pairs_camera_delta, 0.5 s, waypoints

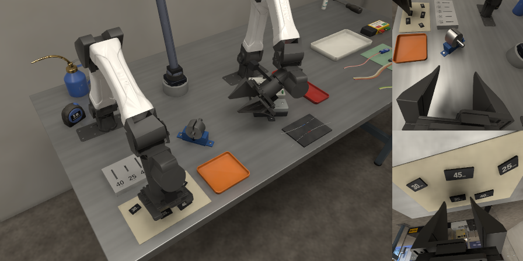R -86 202 800, 18 87 46, 84 -38 39, 53. L 128 -89 984, -74 62 25, -29 -63 72, 75. Camera 731, 1 -71 -70

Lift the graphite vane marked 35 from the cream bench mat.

R: position x=+0 y=+7 z=+6 rotation rx=-0.4 ry=+0.0 rz=-0.1 grip=+1 | L: position x=+0 y=+0 z=+0
